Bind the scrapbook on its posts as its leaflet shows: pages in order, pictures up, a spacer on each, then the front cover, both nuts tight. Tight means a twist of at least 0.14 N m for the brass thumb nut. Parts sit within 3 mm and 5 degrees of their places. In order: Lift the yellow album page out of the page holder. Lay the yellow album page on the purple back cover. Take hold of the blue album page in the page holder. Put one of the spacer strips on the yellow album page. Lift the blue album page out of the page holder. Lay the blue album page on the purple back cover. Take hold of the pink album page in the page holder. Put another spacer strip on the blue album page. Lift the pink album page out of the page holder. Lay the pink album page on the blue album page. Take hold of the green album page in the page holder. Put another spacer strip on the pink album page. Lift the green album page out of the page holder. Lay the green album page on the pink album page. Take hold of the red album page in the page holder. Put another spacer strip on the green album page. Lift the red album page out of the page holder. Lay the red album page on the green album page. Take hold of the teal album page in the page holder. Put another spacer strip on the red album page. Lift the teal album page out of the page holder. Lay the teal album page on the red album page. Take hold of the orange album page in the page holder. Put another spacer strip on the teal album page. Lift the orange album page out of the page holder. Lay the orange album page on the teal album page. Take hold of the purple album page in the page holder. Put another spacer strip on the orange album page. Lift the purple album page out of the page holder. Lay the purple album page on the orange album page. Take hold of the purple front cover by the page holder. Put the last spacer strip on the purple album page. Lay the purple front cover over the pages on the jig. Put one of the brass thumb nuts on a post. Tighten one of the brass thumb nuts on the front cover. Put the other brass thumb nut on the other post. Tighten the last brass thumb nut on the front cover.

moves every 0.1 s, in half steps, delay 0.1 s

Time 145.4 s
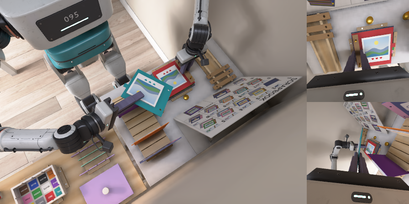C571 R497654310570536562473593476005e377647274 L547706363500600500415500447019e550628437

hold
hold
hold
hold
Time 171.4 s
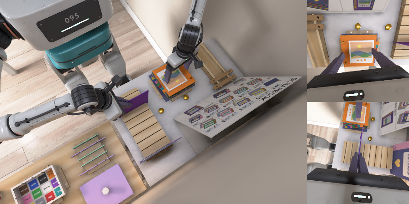C571 R483685312536590523553501415005e388637273 L537697353498600497425497433099e552624428

R502462499 L604492508488426507500
R502448499 L611498508486420508482
R500434500 L616500510484418504500e491500536
R498426501 L618500510486420501483
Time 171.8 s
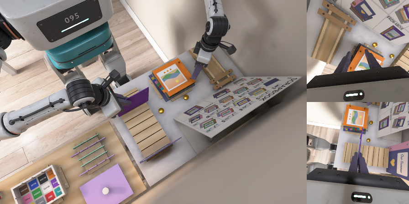C571 R483676311537590523553500415005e388633273 L560695355496599486474486405057e550626437

R500422500 L618500510484420498500
R501422502 L613506509486422497489
R501420502 L598514509488434496500
R500424500 L578522506490450495500
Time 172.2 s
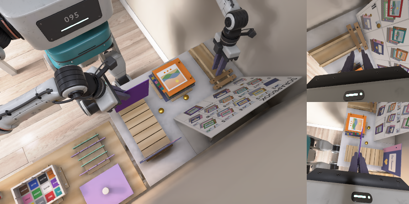C571 R483659312537590523553500415005e391625273 L585696358507597477531476408028e549626442

R500432500e511460506 L549532504493468494500
R500442500e509462507 L526538501497482497500
R500458500 L508532499
R500474500 L502522499499500498497
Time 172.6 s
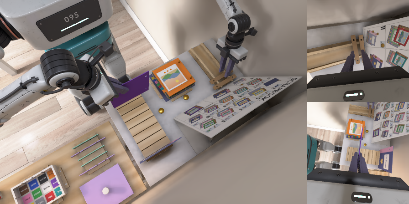C571 R483645311537590523553500415005e393616275 L595703358514596475550471418028e549628441

R500486500 L500510500
hold
hold
hold
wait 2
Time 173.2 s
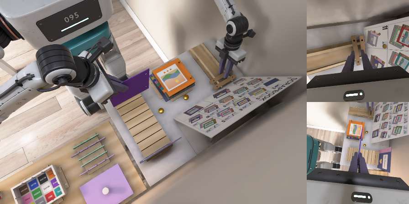C571 R483642312537590523553500415005e394614275 L595705358515596475549471418025e549629441

L498508501500498500500
L498516501
L498522501500498500500
L498524501500498500500
L498520501
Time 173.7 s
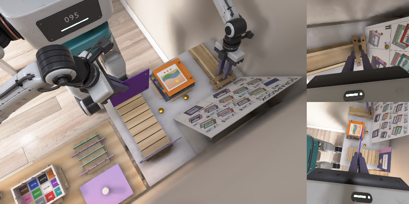C571 R483642311537590523553500415005e394614275 L594708358515596475550471419025e549629441

L500510500
L499504503
L498502505503498501500
L498500505514498509500
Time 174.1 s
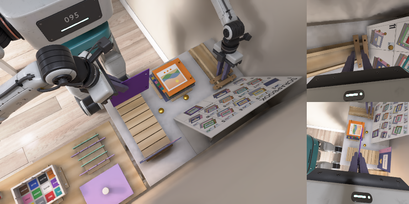C571 R483642311537590523553500415005e394614275 L594711359515596475551471419025e549630440

L501498502528500517500e516490431
L499496498531502520500
L499496498531500518500
L498498501520500512500
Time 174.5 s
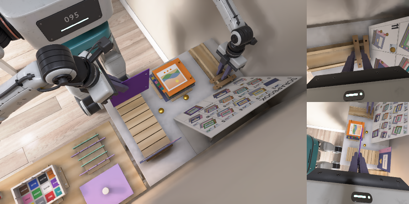C571 R483642311537590523553500415005e394614275 L594711359505599491553490416025e552629428

hold
hold
hold
hold
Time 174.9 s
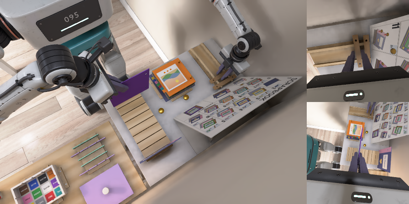C571 R483642312537590523553500415005e394614275 L593710360500600500553500415025e553629421

L502500499500500500484
hold
hold
hold
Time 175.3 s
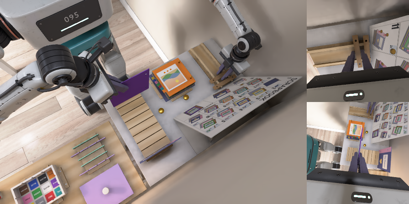C571 R483642311537590523553500415005e393614275 L594710359500600500553500415025e552629421

hold
hold
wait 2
R503500501507506502500 L500490500
R504500500517514504500 L498478501
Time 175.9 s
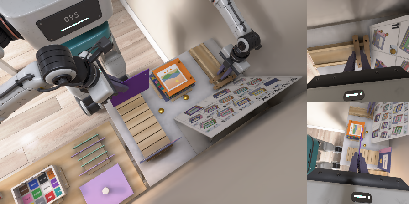C571 R483642311537590523552500415005e393614275 L594710359500600500553500415019e552629421

R509500501532524505500 L492462501500508500500
R515498500545532506500 L481454501500518500500
R520498501558540510500 L462454502500536500500
R522498500565546511500 L446462504503552501500
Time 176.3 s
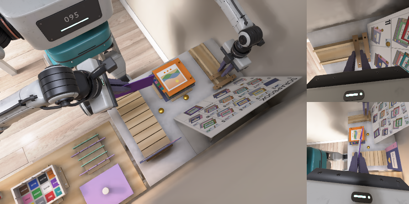C571 R485642312539583539534527410005e393619274 L591702360500600500544500410019e552626423

R525506499566550510500e471550492 L431472504501568502500e495484532
R527516498566550510500 L418480504501578502500
R526530496566550510500 L412486507501582502500
R526538494565548511500 L414486506501582502500
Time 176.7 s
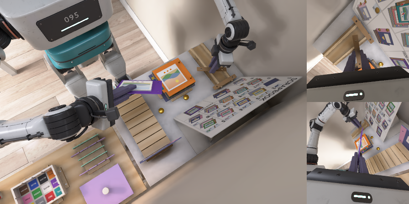C571 R491645311552561560498571429005e388630273 L575696361501600500493500400019e551624431

R523538493560544511500 L414486506501584502500
R520534492550538508500 L414486506501582502500
R515524494536528505500 L422494505501574502500
R509516496523516504500 L433502505501564502500
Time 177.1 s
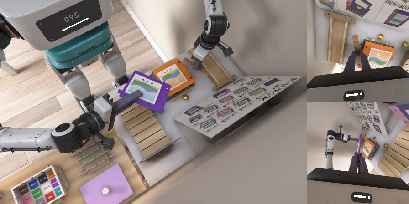C571 R496653310567539562476592468005e379645274 L556693362501600500436500423019e550624437

L452512504501546504500
L470520501501530502500
R500500500500502500500 L485520500501514502500
L494516500500504500500
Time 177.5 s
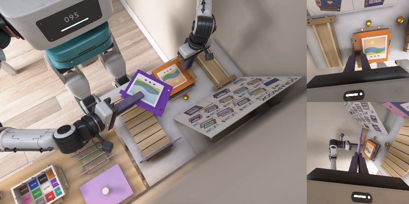C571 R497654309570536562473593476005e377648275 L547696362500600500415500447019e550625437

R498500501500500500500 L500508500e499494498
hold
hold
hold
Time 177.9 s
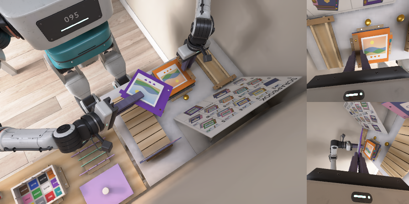C571 R496654310570536561473593476005e376648275 L547697362500600500415500447019e550624437

L501502502
L501506502
L500508500
L500512500
L500516500
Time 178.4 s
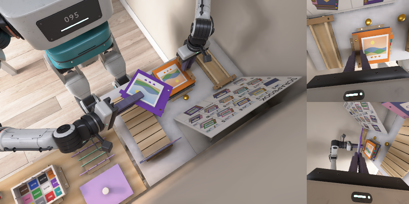C571 R496654310570536561473593476005e376648275 L547699363500600500415500447019e550625437

L500518500
L500516500
L500512500500500500510
L500506500500500500507
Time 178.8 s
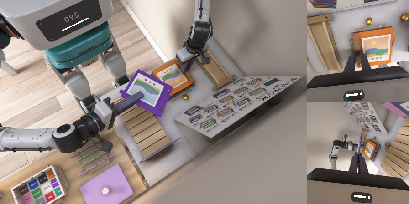C571 R496654310570536561473593476005e376648275 L547702363500600500415500447019e550626437

hold
hold
hold
hold
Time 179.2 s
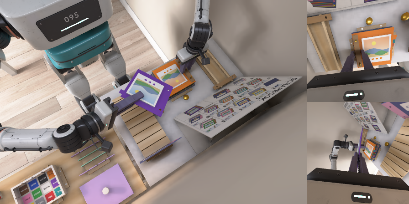C571 R496654310570536561473593476005e376648275 L547703363500600500415500447026e550626437

hold
hold
L497488499500502500508
L497470497498504501530
R500500500 L492446486494512502500
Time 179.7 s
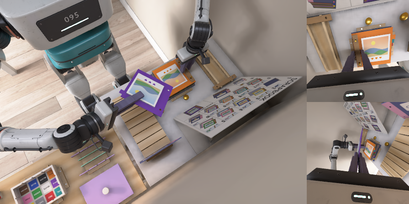C571 R497654310570536561473593476005e376648275 L547701362500600500414500448026e550626437

L483424472493522503540
L472406455489534504540
R502500499 L465394443483544507540
R507504506 L458390437481550507540e503466464
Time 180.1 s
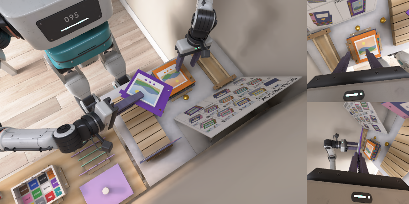C571 R497654310570536561473593476005e376648275 L542683355496600492406494467073e551622435

R517508515e513496499 L450396434480554508540e503464458
R531516529 L441414433480556508524e502470456
R543522539 L434436436480556508507
R549524543 L430462442480552508500
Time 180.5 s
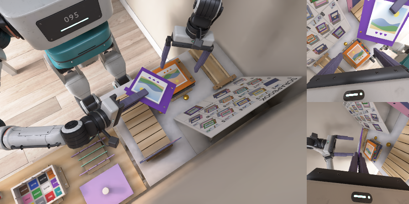C571 R502657314570536562473593476005e380648275 L530662341485597481401487509128e551615427

R546524540 L432484452481544507500
R535518529 L448498467487532505500
R523512519 L468502478491520506500
R510504509 L483500490495510504500
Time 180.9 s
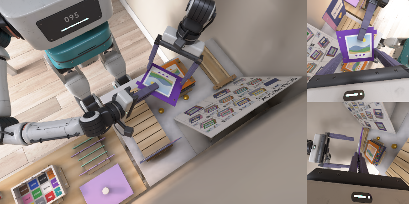C571 R510661322570536562473593476005e389650276 L518659332475594477409485539128e551615418

L495500498498502501500
hold
hold
R500500500 L499506498
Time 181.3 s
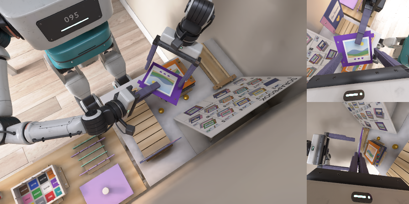C571 R511661322570536561473593476005e390650277 L516659331473593476410485542128e552615417

L498514494
L495522493501500502500
L494524491499500503494
L495518493
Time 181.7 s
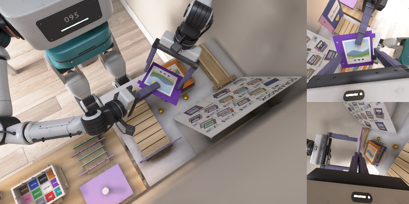C571 R511661322570536561473593476005e390650277 L516663330472593476410484541128e552616417

L499512496
hold
hold
L498500501500500500472
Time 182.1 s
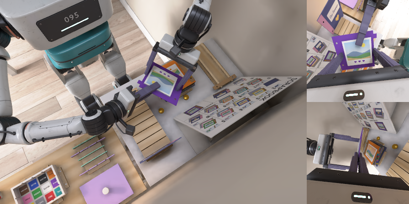C571 R511661322570536561473593476005e390650276 L515665329472593476410484542122e552618417

hold
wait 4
R500500500500500500515
hold
hold
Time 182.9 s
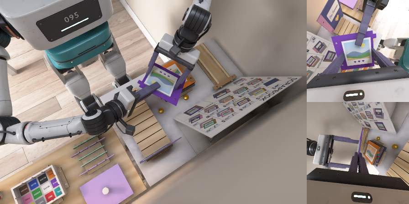C571 R511661322570536561472593476005e390650276 L515665329472593476411484542107e552618417

hold
hold
hold
R494498496
